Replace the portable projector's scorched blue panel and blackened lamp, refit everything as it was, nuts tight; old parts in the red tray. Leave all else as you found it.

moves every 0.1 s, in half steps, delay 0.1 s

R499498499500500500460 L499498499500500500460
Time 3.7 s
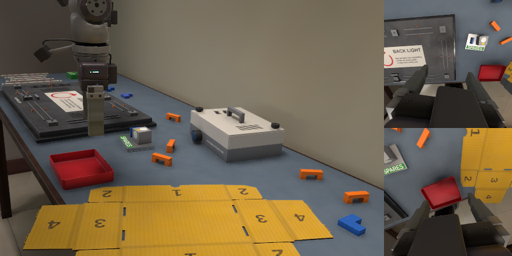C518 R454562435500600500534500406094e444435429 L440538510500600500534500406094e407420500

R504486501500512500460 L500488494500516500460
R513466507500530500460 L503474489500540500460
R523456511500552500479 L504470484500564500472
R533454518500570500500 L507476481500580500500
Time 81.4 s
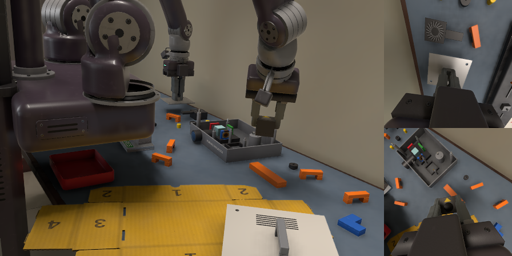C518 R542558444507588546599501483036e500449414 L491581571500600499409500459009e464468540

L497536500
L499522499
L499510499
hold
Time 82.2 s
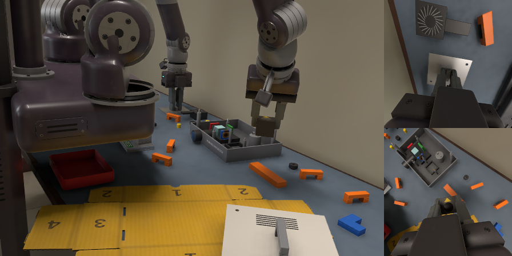C518 R542558444507588546599501483036e500449414 L491589572500600500409500459023e466474543

hold
L497502497500498500500
L500482492500496500500
L505460483500492500500
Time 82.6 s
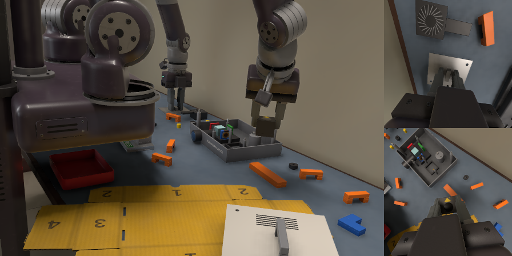C518 R542558444507588546599501483036e500449414 L490589572500600500409500458024e466474543

L518442459500476500500
L531440433500460500500
L542446413500450500500
L546456403497444500500
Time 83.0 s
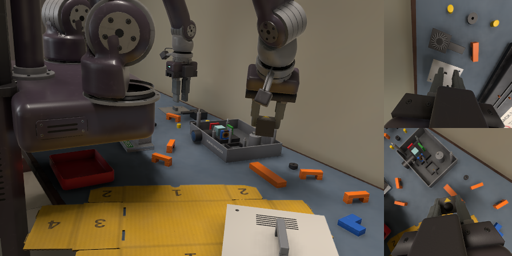C518 R542558444507589546599501483036e500449414 L496577562500600501421500439024e466465535

L548464399497442500500
L547468396499440499500
L547474396499440499500
L549478394497438500500
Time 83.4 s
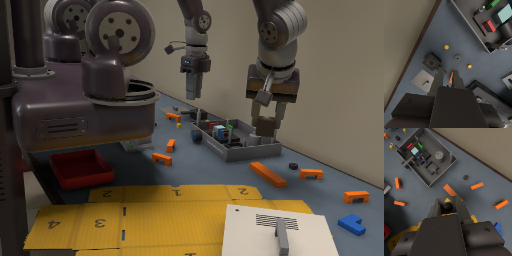C518 R542558444507589546599501483036e500449414 L506570540500600501454501411024e469457520

L549484394497438500500
L550488393497438500500
L550496393497438500500
L550502393497440497500
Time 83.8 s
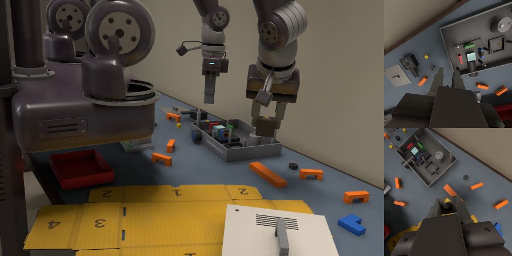C518 R542558444507589546599501483036e500449414 L517567517499600501499501400024e473456507

L543512403497444497500
L538524417497452500500
L526534444497468500500
L512538473497484497500
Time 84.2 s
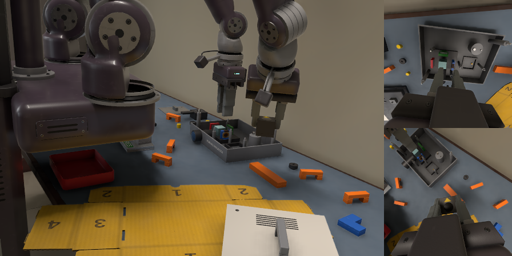C518 R542558444507588546599501483036e500449414 L526571498499600500537501407024e480460497

L504524490
L500508497499498499500
hold
hold
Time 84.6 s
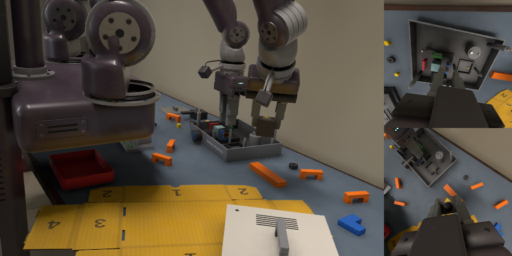C518 R542558444507588546599501483036e500449414 L528575496500600499541499409024e483464495

L497498500
hold
L497498500500500500486
hold
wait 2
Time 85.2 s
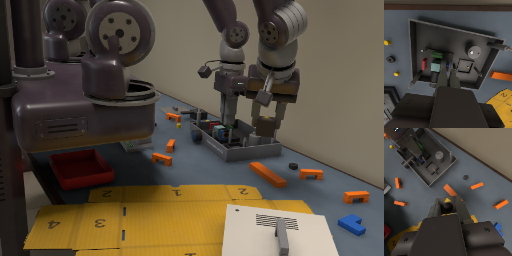C518 R542558444507588546599501483036e500449414 L527575496500600499541499409009e483464495

L499504501
L496512501
L494520503503500500500
L496528501
L499530501
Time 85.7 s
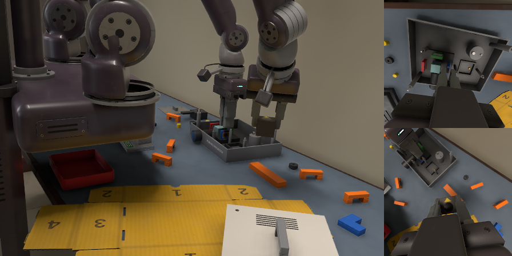C518 R542558444507588546599501483036e500449414 L527578496500600500541500409009e484465495

L497526500
L497516500
hold
hold
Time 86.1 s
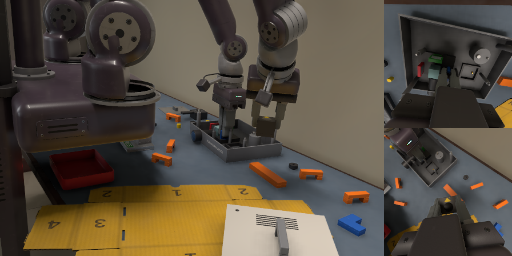C518 R542558444507588546599501483036e500449414 L527584496500600501541501409009e487469495

hold
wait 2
L497496500
hold
hold
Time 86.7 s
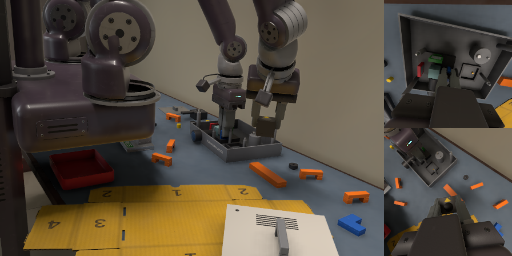C518 R542558444507588546599501483036e500449414 L527583496500600501541501409009e487469495

hold
L499500499500500500491
hold
L497498500
hold
L499494501
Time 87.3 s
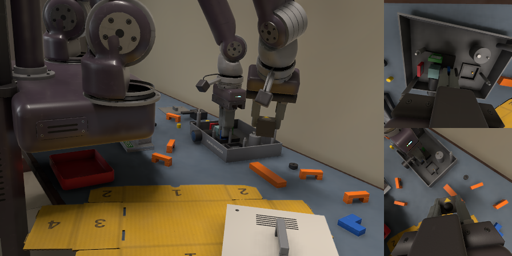C518 R542558444507588546599501483036e500449414 L527583496500600501541501409005e487469495

L497484500
L497466500
L497444500
L486426500
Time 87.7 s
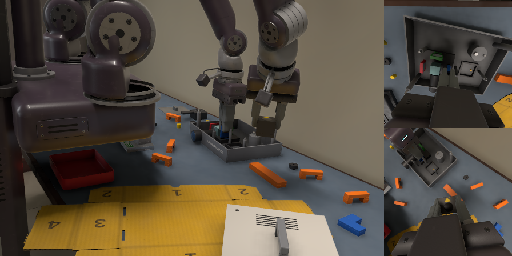C518 R542558444507588546599501483036e500449414 L527578496500600501541501409005e485466495

L467410499
L445414497499502501500
L425430494
L425460494
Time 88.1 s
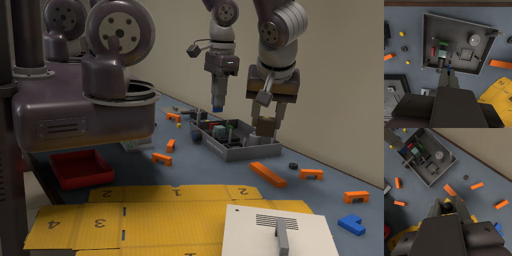C518 R542558444507588546599501483036e500449414 L518561495501600500540500408005e473453495

L439490497
L463506498
L483504498
L496500499500502500500
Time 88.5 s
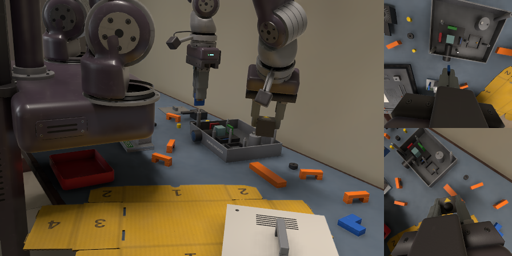C518 R542558444507588546599501483036e500449414 L508559495500600500540500408005e463447494

hold
hold
B497500500
B490499500
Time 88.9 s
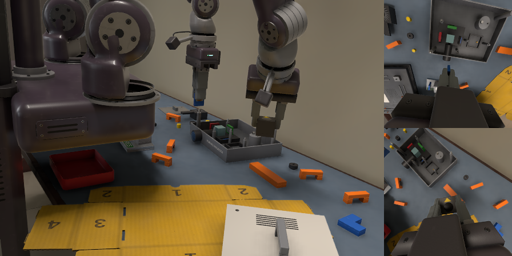C518 R542558444507588546599501483036e500449414 L507559495500600500539500408005e463447494

B479497500
B468495500
L493496496 B457494501
B449493501
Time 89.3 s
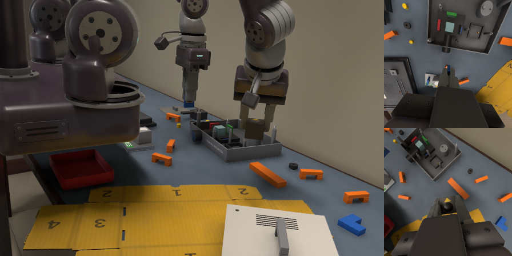C518 R534558438507588546599501483036e493448409 L499559488500600500539500408005e456447489

B443493501
B439492500
B435491500
B436491501
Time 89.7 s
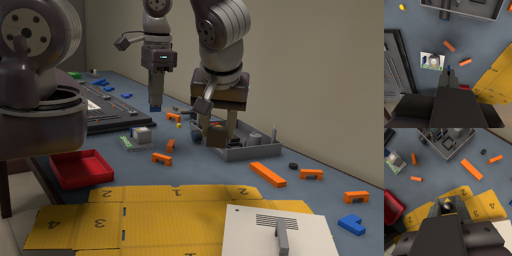C518 R513558423507588546599501483036e474448394 L478559473500600500540500408005e436447474

B437492501
B439492501
B445493501
B452494501
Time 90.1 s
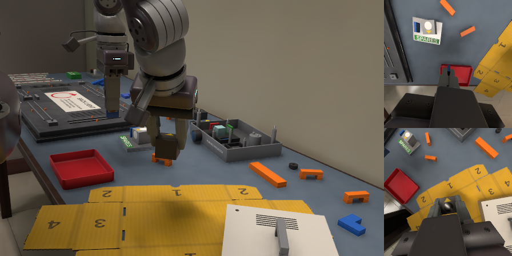C518 R491558406507588546599501484036e452449378 L456559456500600500540500408005e414447458

B461495500
B471496500
B482497500
hold
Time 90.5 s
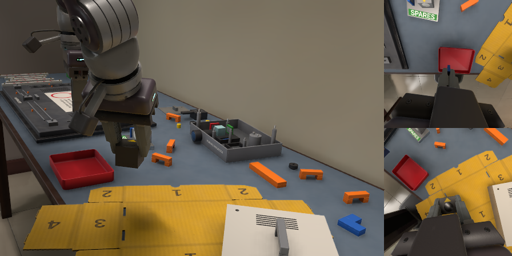C518 R478558396507588546599501484036e437449367 L443558447500600500540500408005e400447447

hold
hold
hold
hold
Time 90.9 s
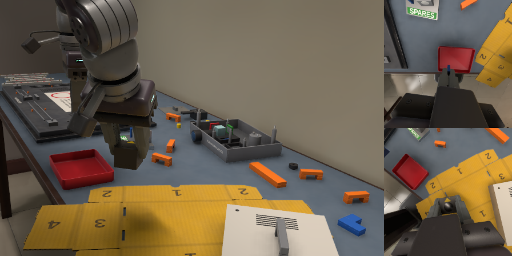C518 R478558397507589546599501484036e436449366 L443559447500600500540500408005e398447446

hold
hold
hold
L494512500500494500500
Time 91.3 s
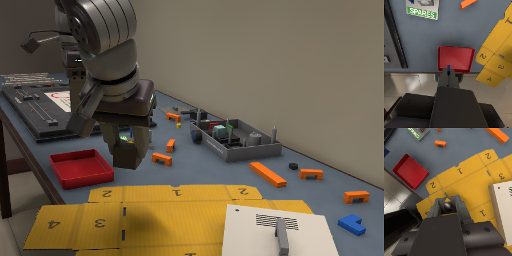C518 R478558396507588546599501484036e436449366 L443559447500600500540500408005e398447446

L490530499500490500500
L489548497500488500500
L490558499500488497500
L494552500500492497500
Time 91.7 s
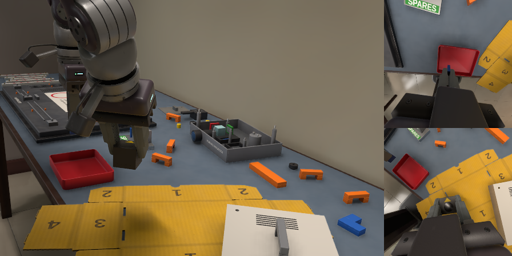C518 R478558396507588546599501484036e436449366 L441567446499600500547501412005e402450446

L494540500
L497520500500498500500
hold
hold
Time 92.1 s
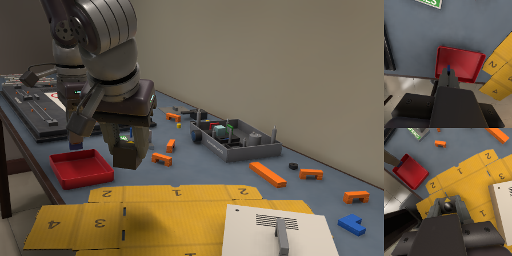C518 R478558396507588546599501484036e436449366 L441574446500600500550500413005e407455446

L497506500
L500516500
L500524500
L499530501
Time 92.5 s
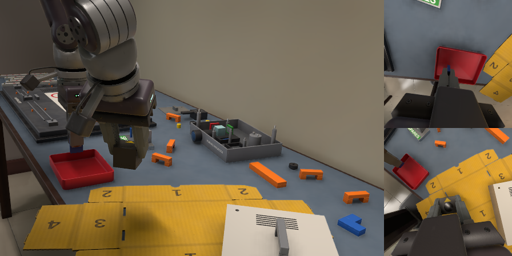C518 R478558396507588546599501484036e436449366 L441577446500600500549500413005e408457446

L499530501
L497526500
L499520499
L499516499
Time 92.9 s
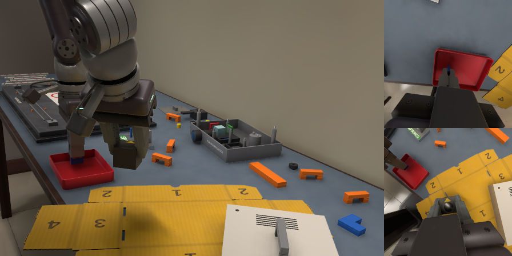C518 R478558396507588546599501484036e436449366 L441583446500600500550500413005e412461446

hold
L497504500499500499500
hold
hold
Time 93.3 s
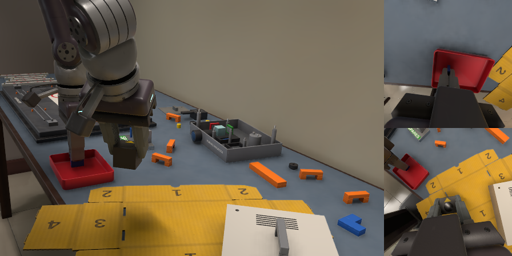C518 R478558396507588546599501484036e436449366 L441584446500600500550499413005e413462446

L497504500500500500521
hold
hold
L499500501
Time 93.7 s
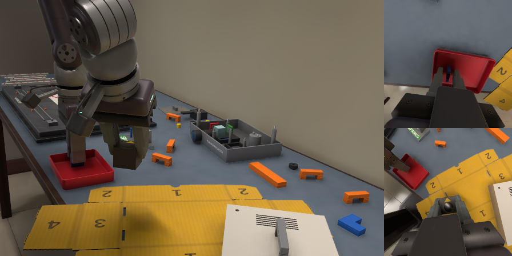C518 R478558396507588546599501484036e436449366 L441585446500600500550500413026e414463446

R496496501 L499494501
R486488514499494499500 L499476501
R475482529499486499500 L495456509
R461490546497476500500 L485450536500494500500
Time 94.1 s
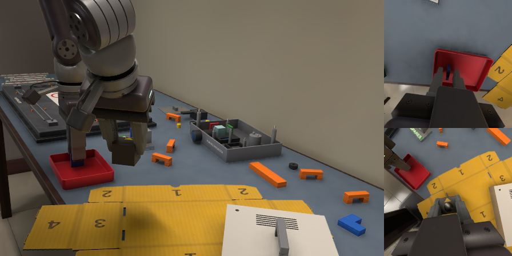C518 R476557398506589546599500487036e435448366 L441582446500600500550499413026e412461446

R452502559497470500500 L476454566500488500500
R449512565500468500500 L472462584501484501500
R449516565500468500500 L471466591501484501500
R450520563500470500500e518508539 L469470593501484501500e481488523
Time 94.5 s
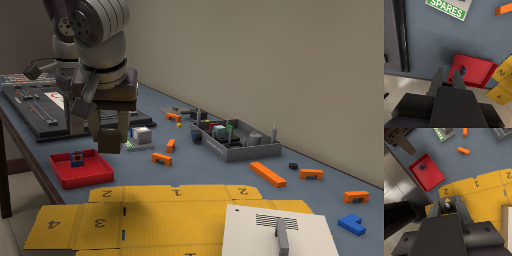C518 R466558411496590544600500509036e433448372 L436572461501600499557499418026e404454453

R450524563501470501500 L468474594501482501500e467488543
R452528562503468500500 L468476594500482500500e470490543
R450530560503468500500 L468476594501482501500
R450532560504470501500 L468476597503482500500
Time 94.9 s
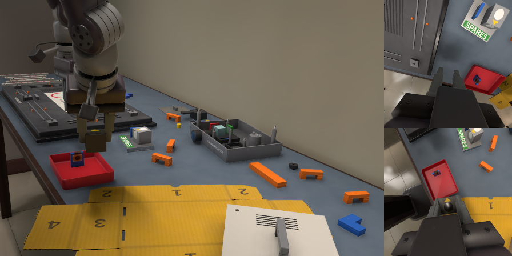C518 R456564425485590542595500532036e436451380 L430567481501600499567499426026e397451463

R456538555504474501500 L468482597503482500500
R468538539503480500500 L466484595501482501500
R481534523503488500500 L468486594501482501500
R492520509 L471490588501484501500
